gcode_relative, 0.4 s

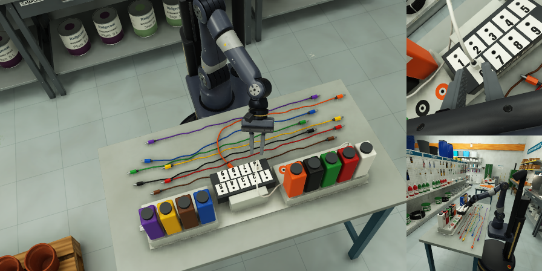R 508 32 159, 64 -26 -72, -42 -91 -5, 24. Base. Camera 1222 -237 1443, -55 7 -83, 27 96 -10

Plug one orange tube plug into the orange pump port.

G91 G1 X-41.6 Y0.4 Z15.2 A16.1 B2.5 C-15.0 S23.7
